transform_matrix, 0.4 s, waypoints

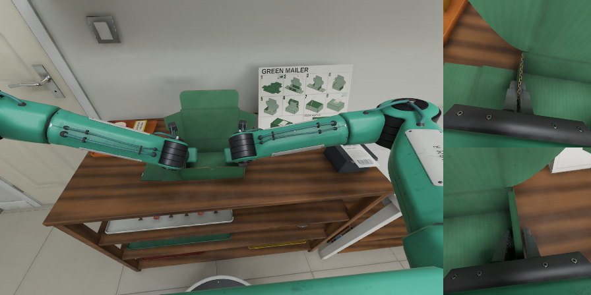R 574 -118 25, 55 -13 -82, -2 -99 14, 23. L 595 101 32, 66 1 -75, -3 -100 -3, 3. Base. Head -5 45. Camera 131 -7 529, 71 -6 -70, -8 -100 0
right matrix: 0.834 -0.020 0.551 0.574 0.059 -0.990 -0.125 -0.118 0.549 0.137 -0.825 0.025; gripper: 0.023
left matrix: 0.754 -0.025 0.656 0.595 -0.039 -0.999 0.007 0.101 0.656 -0.031 -0.754 0.032; gripper: 0.003
base: 0.000 0.000 0.000
head: -0.081 0.781

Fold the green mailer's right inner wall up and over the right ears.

right matrix: 0.828 -0.037 0.560 0.580 0.069 -0.984 -0.167 -0.117 0.557 0.177 -0.812 0.004; gripper: 0.015
left matrix: 0.746 -0.036 0.665 0.594 -0.060 -0.998 0.014 0.100 0.664 -0.050 -0.746 0.027; gripper: 0.000
